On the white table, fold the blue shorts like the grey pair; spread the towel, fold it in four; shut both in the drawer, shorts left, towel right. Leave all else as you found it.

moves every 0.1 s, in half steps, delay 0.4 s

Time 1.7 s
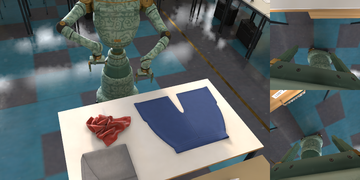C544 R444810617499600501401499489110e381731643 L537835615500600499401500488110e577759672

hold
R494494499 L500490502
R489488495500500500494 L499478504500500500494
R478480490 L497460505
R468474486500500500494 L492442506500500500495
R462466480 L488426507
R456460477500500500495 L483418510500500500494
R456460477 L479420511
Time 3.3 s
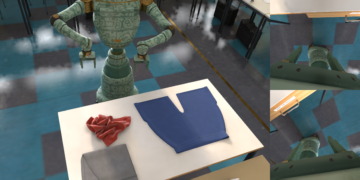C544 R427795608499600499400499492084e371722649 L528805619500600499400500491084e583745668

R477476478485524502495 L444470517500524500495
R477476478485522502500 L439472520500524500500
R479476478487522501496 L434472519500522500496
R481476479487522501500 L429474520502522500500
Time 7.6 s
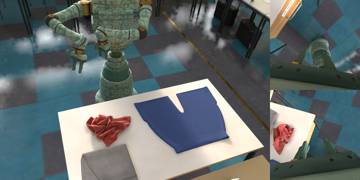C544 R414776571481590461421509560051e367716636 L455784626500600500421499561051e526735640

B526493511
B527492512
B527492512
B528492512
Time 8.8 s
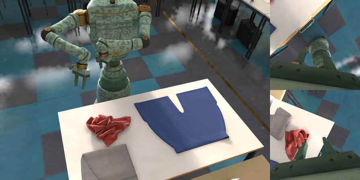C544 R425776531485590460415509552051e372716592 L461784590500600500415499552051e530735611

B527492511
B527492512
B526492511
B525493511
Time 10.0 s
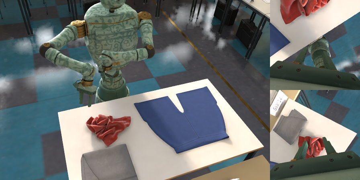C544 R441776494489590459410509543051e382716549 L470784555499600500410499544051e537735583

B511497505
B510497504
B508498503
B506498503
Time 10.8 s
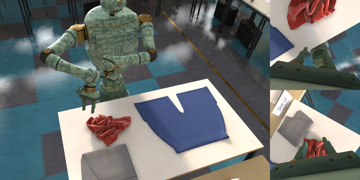C544 R446776482490590458409509540051e386716534 L474784544499600500409499541051e540735574

hold
B500500502
B502499509
B505497520
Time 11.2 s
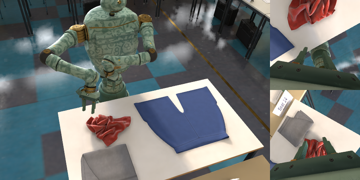C544 R447776481490590458409509540051e387716533 L474784544499600500409499541051e540735573

B508495532
B510494543
B513493554
B515492563
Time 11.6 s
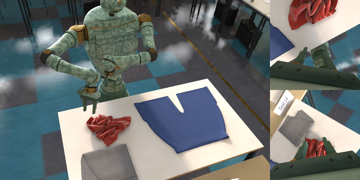C544 R449776481491590458408509539051e388716531 L475784544500600500408500539051e541735573

B517492570
B518491575
B519490579
B519490581
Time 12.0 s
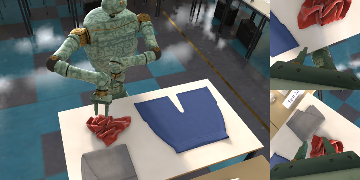C544 R470776474497590457404509526051e400716518 L487784540500600500404500526051e547735578

B519490580
B519490577
B518491574
B516492567
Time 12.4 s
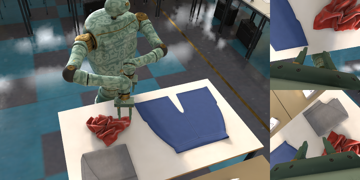C544 R506776469506590457400509504051e428716497 L509784537499600500400499504051e558735587

B514493559
B512493550
B509495539
B506496527
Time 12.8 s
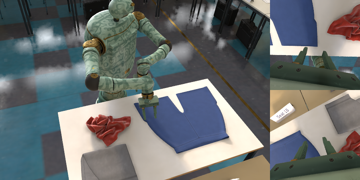C544 R542776473515590460402508482051e460716483 L530785540499600500402499482051e567735600

B504498515
hold
hold
hold
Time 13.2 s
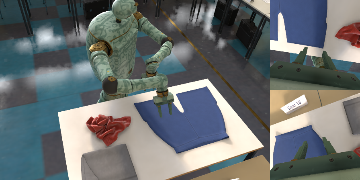C544 R563776479520590462405508469051e483716478 L542785544499600500405499469051e571735609

R498504501 L498504501e504492501
R500516500e504512499 L500516500e510484497
R500532500e505526496 L501532502e515488495
R503546501e506540494 L503546501501500502500e517500495
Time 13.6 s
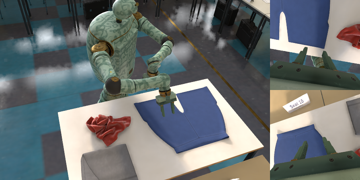C544 R566776480521590462406509467051e487716477 L543784544499600500405499468051e572735611

R500558500501500502500e506548494 L503556501e515512493
R500554500e506546494 L500552500e512518492
R500546500e504544492 L498544501e510520493
R498538501e502540493 L498540501e510520493
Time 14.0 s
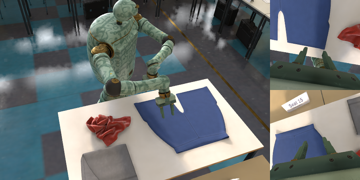C544 R566781480521590463406508467051e487718476 L543790545500600500405500468051e573733610

R498538501e502538493 L501538502e510518493
R498536501e502538493 L501536502e510518493
R500534500e502536493 L500534500e510514491
R499528503499500498500e501534491 L498530501e509508489
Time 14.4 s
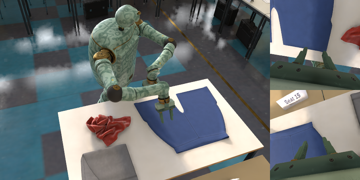C544 R566792480521590463406508467051e489728475 L543800544499600500405499468051e576737609

Re499526492 L499516503e506498492
L499502503499498498500e503494497
Le500494500
L498500501500500500500
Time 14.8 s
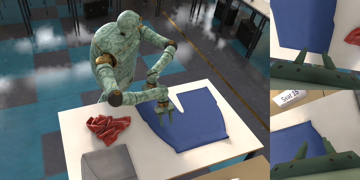C544 R566800480521590463406508467051e489736473 L543808544499600500405499468051e578740607

L500502500
hold
R503502497 L496502501
R508502491 L490502501
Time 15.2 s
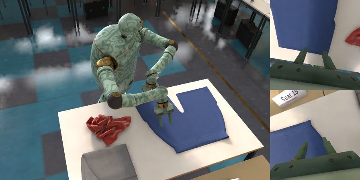C544 R566801480521590462406509468051e489739472 L543809545500600499406500467051e579740606

R517506482503500501500 L481506500501500497500
R525510473503500503500 L475510500
R530516467505500503500 L468514500
R533522464505500503500 L464518499501500497500
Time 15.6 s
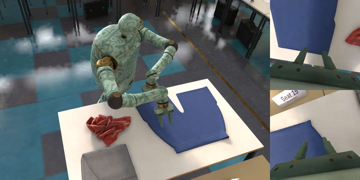C544 R566801480521590463406509467051e489739472 L543810544499600500405499468051e579740606

R534526462505498503500 L464522499
R531530465506498505500 L466524500501500497500
R528532470506500505500 L469524501501500497500
R525534473505500503500 L471526501501500496500
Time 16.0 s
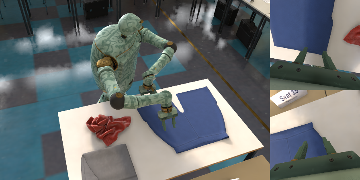C544 R572804474519592465406508468051e492741473 L537812544501600500405501467051e576740603

R522534476505500503500 L475526502
R519538479505500503500 L479528500499500498500
R516540484 L484530501
R514544485 L484532503
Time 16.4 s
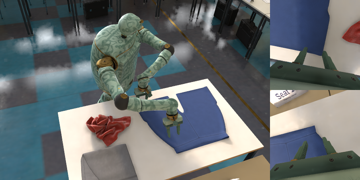C544 R578811467516594469406506468051e498744475 L530817544503600502405503468051e572742599

R510544486500500500500 L486532502
R507544489 L488530502e496538499
R505536494 L492526502e499542503
R503528497 L495520504e499530503
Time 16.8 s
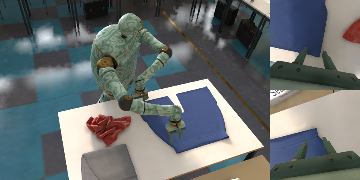C544 R582819462515595472406505468051e504749478 L526824544504600502406505468051e569745596

R502516499 L496510501
L498504501
hold
hold
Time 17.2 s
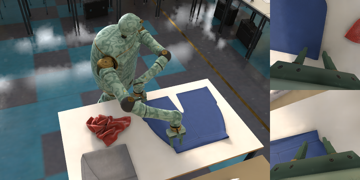C544 R584828460514595472405505468051e507754480 L524830545504600502406505467051e568752595

hold
hold
hold
R501498502
hold
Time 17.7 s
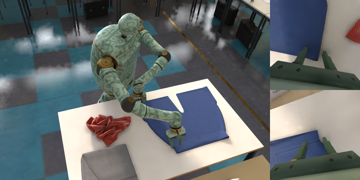C544 R584829460515595472406505468051e507756481 L524831545504600501406505467051e567754596

hold
R500500500
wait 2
R500500500 L500500500
R500504500 L500504500
R499506503
R499506503 L498504501
R498504501 L498504501
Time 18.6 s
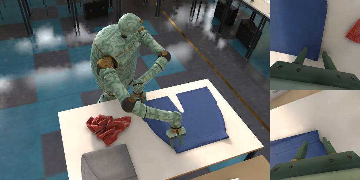C544 R584829460515595472406505468051e507756481 L524831545504600502406505467051e567754596

R500506500 L499506503
R500506500 L501504502
R501506502 L500504500
R498504501 L500504500
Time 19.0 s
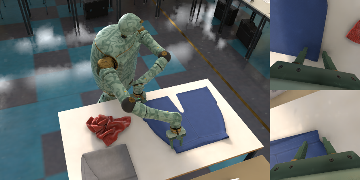C544 R584831460515595472406505468051e508756481 L524832545504600502406504467051e567755596

R498506501 L498504501
R500506500 L498504501
R501504502 L498504501
R501504502 L501506502
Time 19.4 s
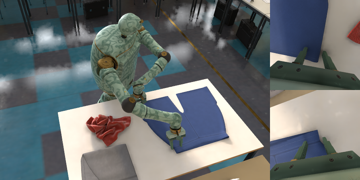C544 R584832460515595472406505468051e508757482 L524833545504600502406505467051e567755596

R498506501
R500506500 L500504500
R500506500
hold
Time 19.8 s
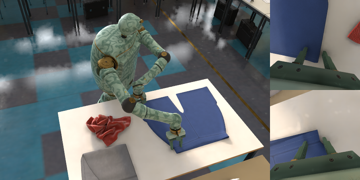C544 R584833460515595472406505468051e508758482 L524834545504600501406504467051e567756596

R500508500500500500494 L500504500502500499494
R500506500
R500506500
R500506500502500499497
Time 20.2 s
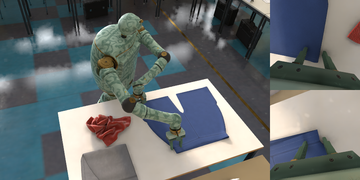C544 R584834460515595472406505468051e508758482 L524834545504600501406504467051e567756596

R500504500
hold
R503504501499498498494 L501504502499500498495
hold
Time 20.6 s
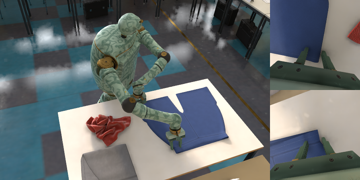C544 R584834460514595472405504468044e509758482 L524834545504600502406504467045e567756596

R500506500500500500500
L501504502502500499500
R500506500502500499495 L501506502502500499492
hold
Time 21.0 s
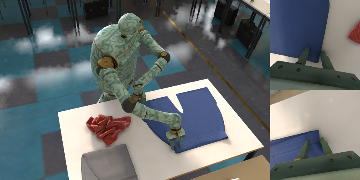C544 R584834460515595472406505467038e508758482 L524834545505600501406505467040e567756596

R499506498500500500495 L500504500502500499495
hold
R500506500500500500494 L500504500500500500494
hold
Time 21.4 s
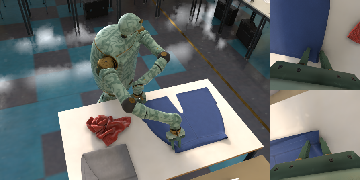C544 R584834460515595473406506467033e508758482 L524834545505600501406505468033e567756595

R497506499501500502496 L500504500501500502495
hold
R497506499499500503493 L500506500501500502494
hold
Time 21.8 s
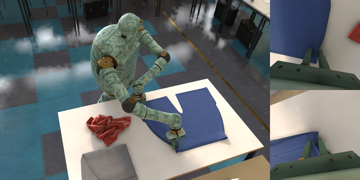C544 R585834460516595473406506467023e508758482 L524834545505600502406506468023e566756595

R495508497500500500496 L498504501500500500496
hold
R495506497501500502495 L498504501500500500496
R497506499499500503495 L498504501501500502500
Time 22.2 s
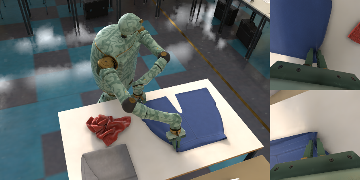C544 R585834460515595472406505467013e509758482 L524834545505600502405505468014e567756595

hold
hold
hold
L498506501500500500490
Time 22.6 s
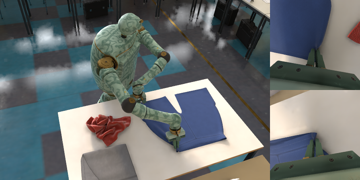C544 R584834460515595473406506467006e508758482 L524833545506600502405506468006e566756595

hold
R497506499 L501504502
hold
hold
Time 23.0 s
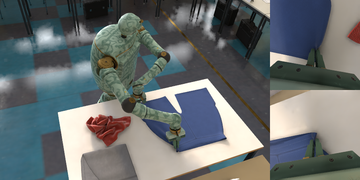C544 R585834460515595472406505467006e508758482 L524833545505600502405505468003e567756595

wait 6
L501506502
hold
hold
hold
L501504502
hold
hold
hold
hold
L498506501
hold
hold
L501504502
hold
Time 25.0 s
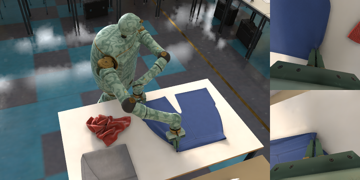C544 R585834460515595472406505467006e508758482 L524833545505600501405505468003e567756595

hold
hold
hold
hold
L498506501
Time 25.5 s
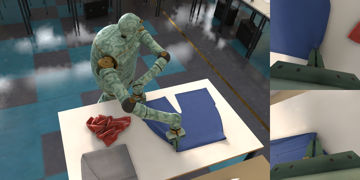C544 R585834460515595472406505467006e508758482 L524833545505600501405505468003e567756595

hold
hold
L501504502
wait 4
L498506501
hold
hold
L498504501
hold
hold
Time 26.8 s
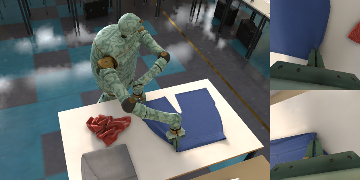C544 R585834460515595472406505467006e508758482 L524833545505600501405506468003e567756595

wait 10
R497504499 L501498502
R499498498 L503492501e507510508
R499492498 L505482503e512512511
R500484500 L506472505e511500509
R500478500500500500490 L508464504501498502500
R502474499 L510458505
R503478501501500502500 L513460506
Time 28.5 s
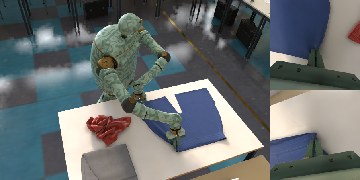C544 R585833460515595472406505467006e508758482 L524832545505600502405505468003e567756596

R504478501 L514460506501500502500
R504480501 L514462506499500504500
R504480501498500501500 L514462506499500504500
R505482503496500501500 L516462505499500504500
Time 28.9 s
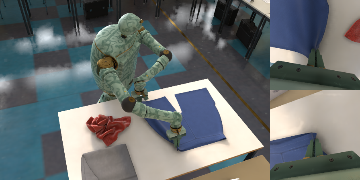C544 R585829460515595472406505467005e508756481 L527825546504600501406504467003e570754598

R505482503 L517462507500500506500
R505482503497500503500 L519462508498500507500
R505484503 L519462508498500507500
R507484502 L521464508
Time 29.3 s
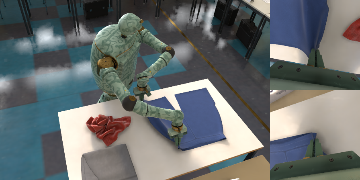C544 R586825460514595472406504467005e509754482 L530817547502600501405502467003e574748601

R507484502498500501500 L521464508499500504500
R508486504496500501500 L522464510498500507500
R508488506 L525466511
R508490504499502503500 L524470509499500504500
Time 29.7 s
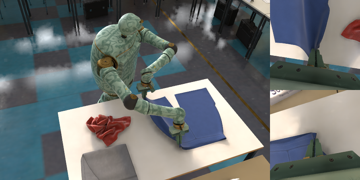C544 R587822461512595470406502467005e510751482 L534809548497600499406497467003e578744605

R505490503499500503500 L519474508499500504500
R505492503498500501500 L514480506
L512486505501500502500e508502512
R501498502 L505492503501500502500
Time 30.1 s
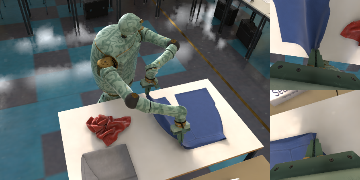C544 R589819462512594469405501467005e512750484 L540801550494600498406493467003e582741610

hold
hold
hold
hold
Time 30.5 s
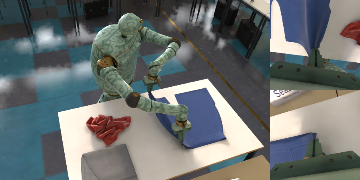C544 R590818462511594468405500468005e514749485 L543798551491600498406491467003e585739614

L501500502
hold
L499498503
hold
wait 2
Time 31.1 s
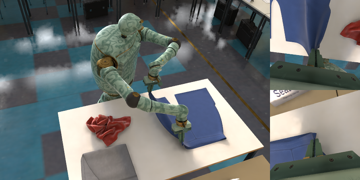C544 R590818462511594468405500468005e514749485 L543798551491600498406491467003e585740614

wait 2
R496498499 B501501501
R493498498 B502502501
R491498497 B504504500
R486498496 B505505500
R484498495 B506506500
R481498493 B507506500
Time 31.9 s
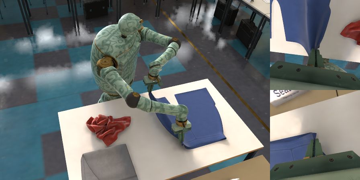C544 R590818462511594468405500468005e514749485 L543798551491600498406491467003e585740614

R479498492 B508507500
R476500491 B509509500
R474500491 B509510500
R472498490498500501500 B510510500
